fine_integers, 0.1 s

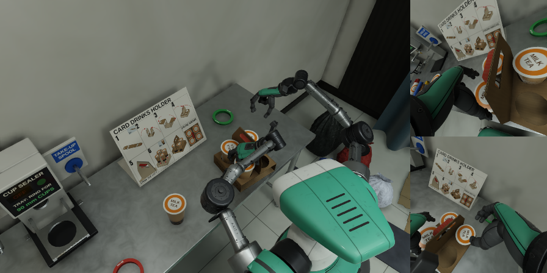R 539 -298 297, -5 32 -94, 99 16 0, 44, tips 15 17 125, 24 76 126, 7 76 125, -10 40 66, -22 39 60. L 472 -147 160, 2 -3 -100, -86 -51 0, 96, tips 15 11 123, 23 -104 125, 6 -104 126, -10 -40 65, -22 -40 59. Base. Camera 11 515 1233, 47 -44 -76, -68 -74 1
53938,-29847,29703,-18578,-21877,-3122,4406,1503,1710,12469,2358,7615,12558,667,7618,12544,-994,4047,6584,-2155,3870,5950,47189,-14683,15982,27096,-15523,552,9600,1486,1055,12316,2345,-10406,12486,583,-10403,12588,-1018,-4040,6544,-2203,-3963,5879,0,0,0

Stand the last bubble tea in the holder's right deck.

53901,-29821,29721,-18582,-21880,-3109,4986,1503,1211,12469,2358,8115,12558,667,8118,12544,-1001,4050,6582,-2130,3867,5960,47255,-13789,16842,26938,-15748,676,9600,1507,1119,12380,2335,-10406,12487,577,-10424,12585,-1016,-4022,6577,-2181,-3968,5898,5,-18,-1
